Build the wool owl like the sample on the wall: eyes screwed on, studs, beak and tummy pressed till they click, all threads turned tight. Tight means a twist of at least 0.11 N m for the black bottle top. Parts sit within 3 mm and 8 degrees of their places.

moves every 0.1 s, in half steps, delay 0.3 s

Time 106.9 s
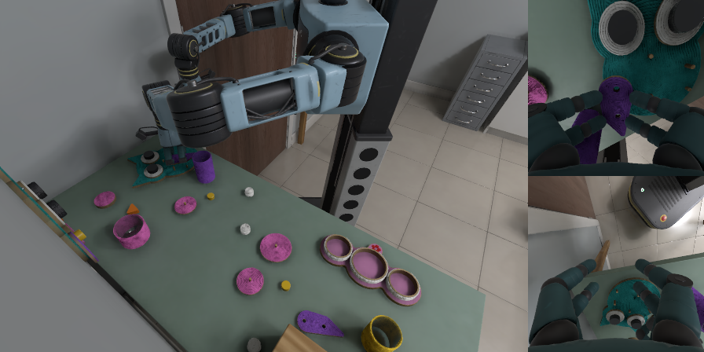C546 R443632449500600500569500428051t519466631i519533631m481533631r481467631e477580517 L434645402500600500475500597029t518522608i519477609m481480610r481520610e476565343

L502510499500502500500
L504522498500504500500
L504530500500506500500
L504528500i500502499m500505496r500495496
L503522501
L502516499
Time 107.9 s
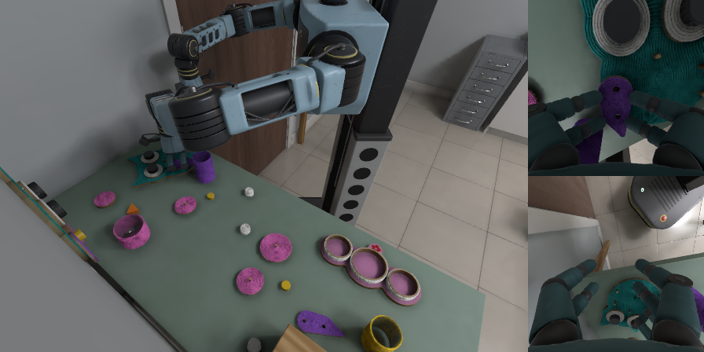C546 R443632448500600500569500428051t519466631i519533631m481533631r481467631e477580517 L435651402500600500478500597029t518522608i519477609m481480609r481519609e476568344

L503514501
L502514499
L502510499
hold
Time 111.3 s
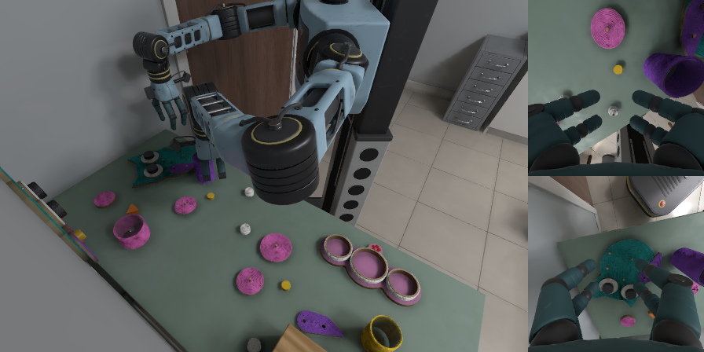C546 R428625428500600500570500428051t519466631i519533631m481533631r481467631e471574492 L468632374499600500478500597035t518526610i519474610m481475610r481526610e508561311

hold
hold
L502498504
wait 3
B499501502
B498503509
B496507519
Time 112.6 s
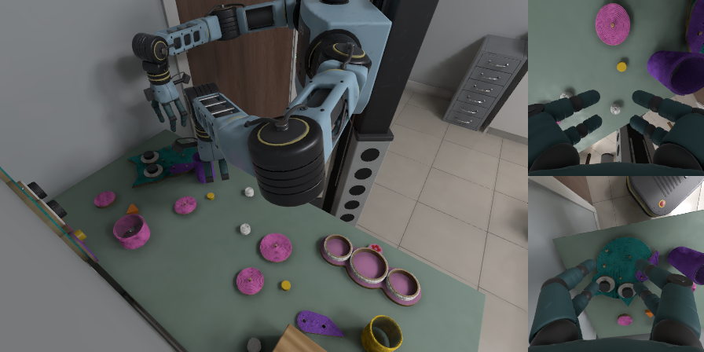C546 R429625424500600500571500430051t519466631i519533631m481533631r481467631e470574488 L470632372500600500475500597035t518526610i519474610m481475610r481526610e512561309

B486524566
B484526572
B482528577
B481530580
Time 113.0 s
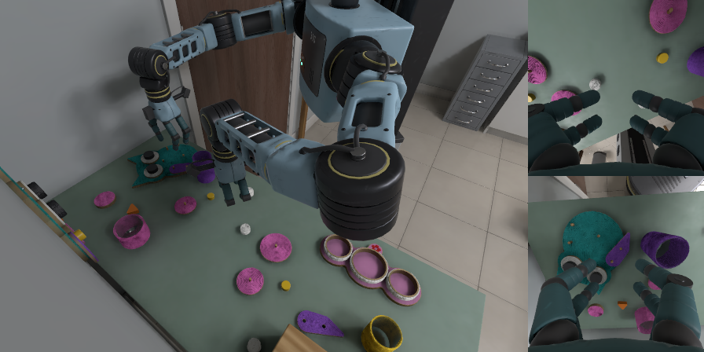C546 R436625399500600500580500440051t519466631i519533631m481533631r481467631e468574469 L484632353500600500462500593035t518526610i519474610m481475610r481526610e534561297

B481531583
B481531584
B481531583
B481530582
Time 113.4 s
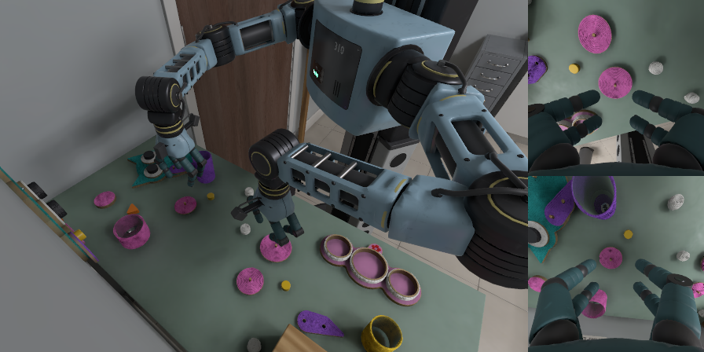C546 R453625363500600500591500459051t519466631i519533631m481533631r481467631e469574437 L510632328500600500443500582035t518526610i519474610m481475610r481526610e571561284

B482529579
B483527575
B485526568
B486523562
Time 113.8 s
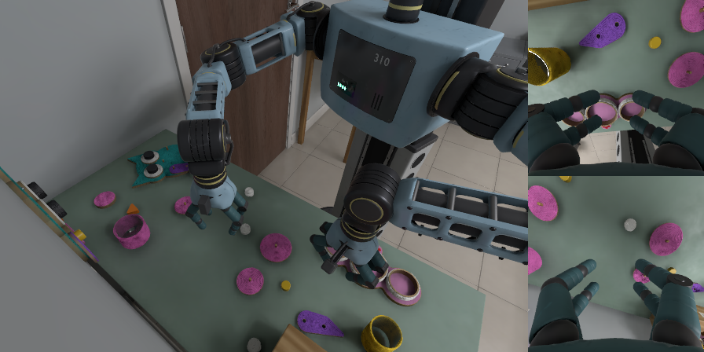C546 R481625327500600501598500482051t519466631i519533631m481533631r481467631e479574404 L545632307500600500425500566035t518526610i519474610m481475610r481526610e615561279

B488520554
B490517545
B492514535
B495510525
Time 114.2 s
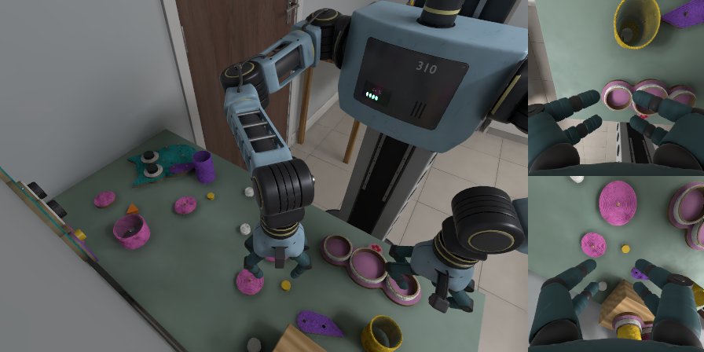C546 R514625302500600500600500505051t519466631i519533631m481533631r481467631e496574374 L581632297500600500412500548035t518526610i519474610m481475610r481526610e658561285

B497505515
hold
hold
hold
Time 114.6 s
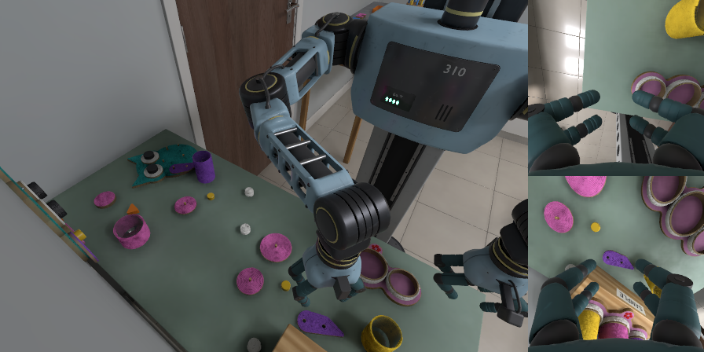C546 R530624294499600500599500514051t519466631i519533631m481533631r481467631e504574365 L597632295500600500408500539035t518526610i519474610m481475610r481526610e671561290

hold
L504500503
hold
hold
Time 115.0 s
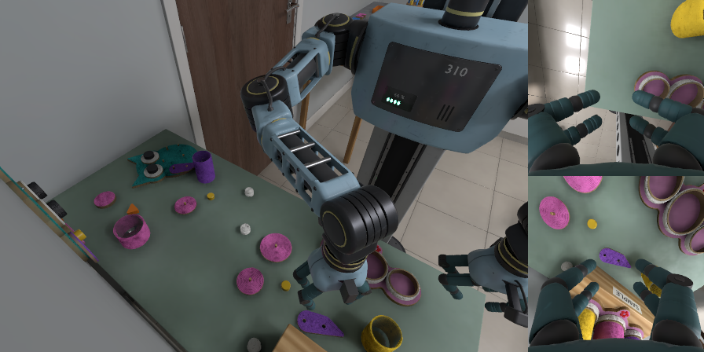C546 R530625294500600500599500514051t519466631i519533631m481533631r481467631e504574365 L597632295500600500408500539035t518526610i519474610m481475610r481526610e672561290

hold
R497504504500504500500t500505500i500495500m500495500r500505500
R493512504500508500500
R488524504500512500500t500505500i500495500m500495500r500505500
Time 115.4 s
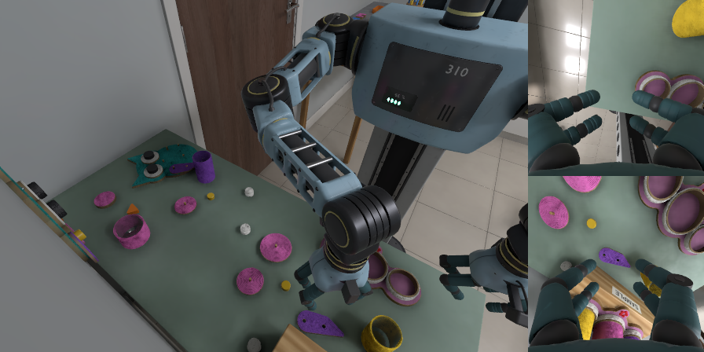C546 R530624293500600500599500514051t519466631i519533631m481533631r481467631e504574365 L597632295500600500408500539035t518526610i519474610m481475610r481526610e672561290

R482534505500518500500t500505500i500495500m500495500r500506500
R479544507500524500500t500505500i500495500m500495500r500506500
R474552507498530501500t500505500i500495500m500495500r500506500
R472556508498530501500t500505500i500495500m500495500r500506500
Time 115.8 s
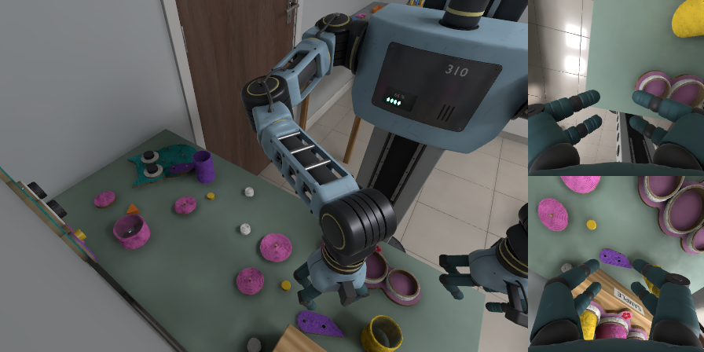C546 R529627293500600501600500510041t519471631i519529631m481529631r481471631e503575366 L597632295500600500408500539035t518526610i519474610m481475610r481526610e672561290

R472556508500530500500t500505500i500495500m500495500r500506500
R476552506500524500500t500505500i500495500m500495500r500506500
R484544504500518500500t500505500i500495500m500495500r500506500
R491534505t500505500i500495500m500495500r500506500
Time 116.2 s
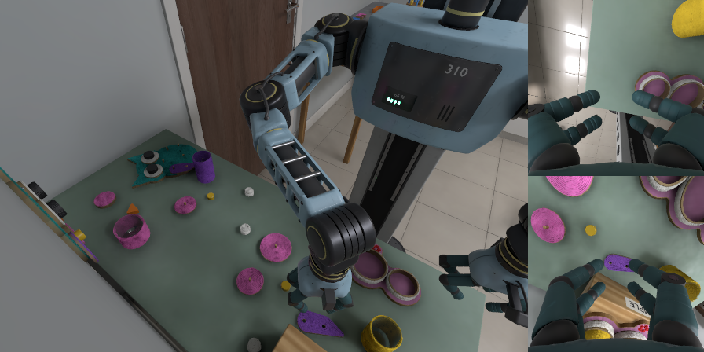C546 R525635294500600500600500495031t519477631i519524631m481524631r481477631e503578367 L597632295500600500408500539035t518526610i519474610m481475610r481526610e672561290

R497526504t500505500i500495500m500495500r500506500
Rt500505500i500495500m500495500r500506500
R499506503t500505500i500495500m500495500r500506500
Rt500505500i500495500m500495500r500506500
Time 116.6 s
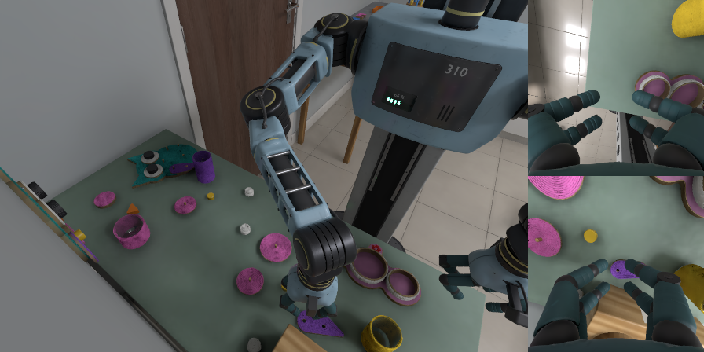C546 R522643294500600501599500484018t519484631i519518631m481518631r481485631e503582368 L597632295500600500408500539035t518526610i519474610m481475610r481526610e672561290

Rt500505500i500495500m500495500r500506500
Rt500505500i500495500m500495500r500506500
Rt500505500i500495500m500495500
Rt500504500i500495500m500495500
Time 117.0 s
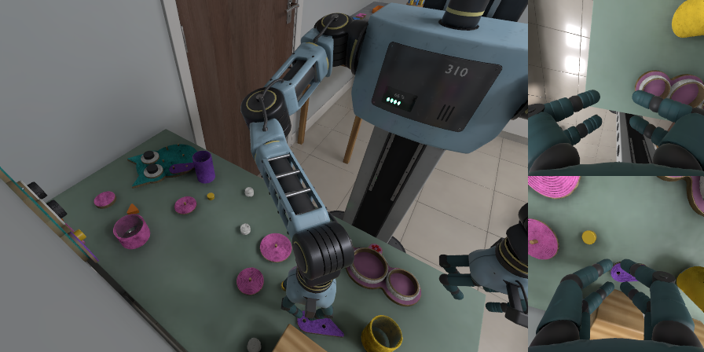C546 R522645295500600501599500483006t519490631i519512631m481512631r481491632e503583368 L597632295500600500408500539035t518526610i519474610m481475610r481526610e672561290

Rt500501500i500499500m500498500r500502499
R497504504t500505498i500493497m500493497r500507496
R494510506497502499500i500494497r500507497
R492518506r500506497
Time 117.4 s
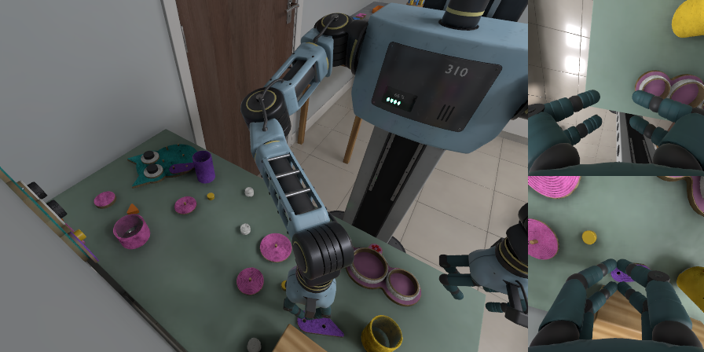C546 R522645295500600501599500484000t519494632i519508632m481508632r481494632e503583368 L597632295500600500408500539035t518526610i519474610m481475610r481526610e672561290

R494522506
R497526506500500500500
R499528503
R499528503
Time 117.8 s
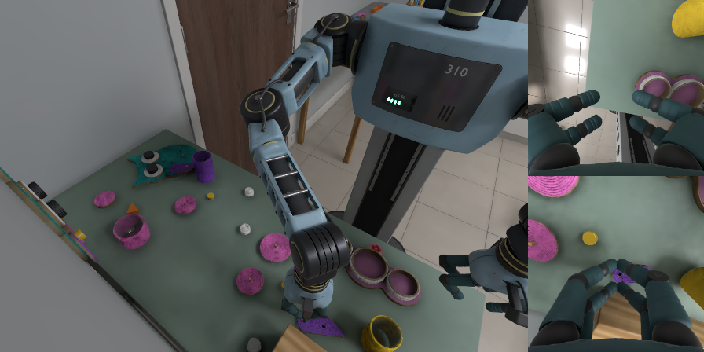C546 R521647295500600500598500483000t519495631i519508631m481508631r481495631e502584369 L597632295500600500408500539035t518526610i519474610m481475610r481526610e672561290

R499524503t500503499i500495498m500495498
R499516503
R500508504t500503498r500507497
R505508509m500496498
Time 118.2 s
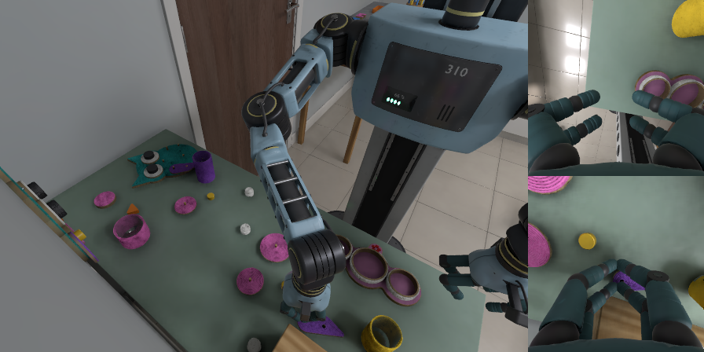C546 R521651295500600500599500483000t519495631i519508631m481507631r481495631e503585369 L597632295500600500408500539035t518526610i519474610m481475610r481526610e672561290

R512508514
R524508524m500497499
R533506532t500503499i500496498m500497499r500507497
R540506537t500502499
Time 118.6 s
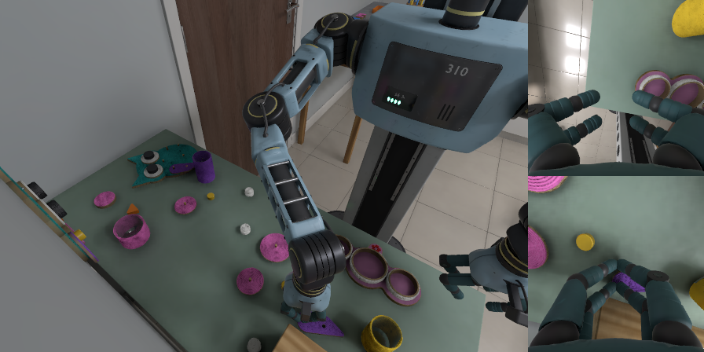C546 R522652295500600499598500483000t519495631i519507631m481506630r481494632e503586370 L597632295500600500408500539035t518526610i519474610m481475610r481526610e672561290

R540506537
R534506534m500498499
R528506528
R518500520r500506497
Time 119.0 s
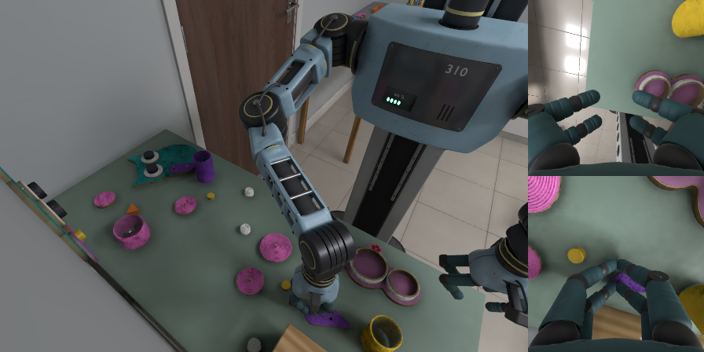C546 R526652299499600499598500483000t519495631i519508631m481506630r481494632e501587371 L597632295500600500408500539035t518526610i519474610m481475610r481526610e672561290

R509492513
R504482507502496499500m500498499
R503472501502486499500r500503498
R507470496502454499500
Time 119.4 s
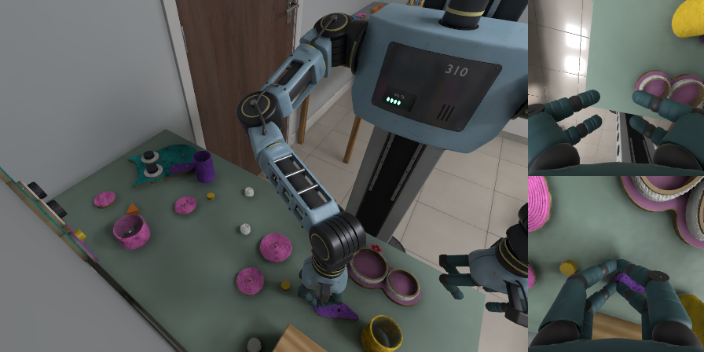C546 R531652303499600499598500483000t519495631i519507631m481507630r481495631e500588373 L597632295500600500408500539035t518526610i519474610m481475610r481526610e672561290

R513472491500422500500t500502499i500497498m500497499
R518478486500396500500t500495500i500504500m500504500r500495500
R518482486500386500500t500481501i500517501m500518501r500481501
R519484485500382500500t500474501i500525501m500526501r500472501
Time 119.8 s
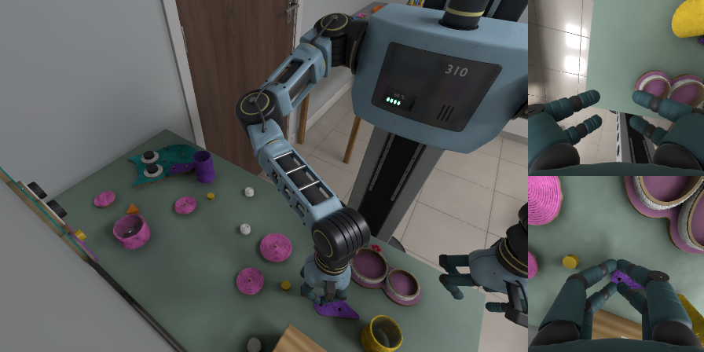C546 R532648303500600500600500504000t519495631i519507631m481508630r481495631e500585372 L597632295500600500408500539035t518526610i519474610m481475610r481526610e672561290

R518484486500382500500t500477500i500522500
R518484486500382500500t500488499
R518486486500386500500m500505500r500494499
R515494490500408500500i500502500
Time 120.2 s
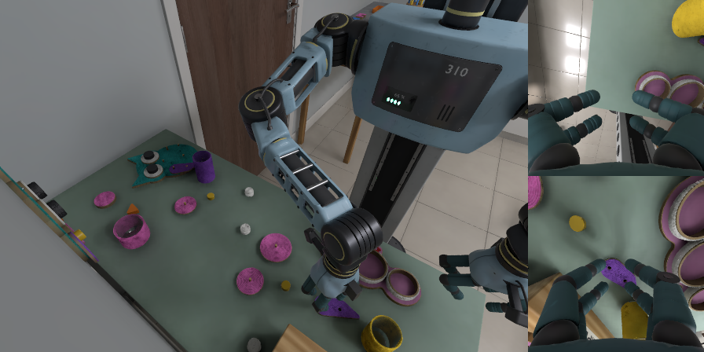C546 R535645300500600500576500565040t519471632i519527632m481528631r481472632e502582369 L597632295500600500408500539035t518526610i519474610m481475610r481526610e672561290

R512502493498434501500r500500499
R505506497498462501500
Rm500499500
Rt500501500i500499500r500501500
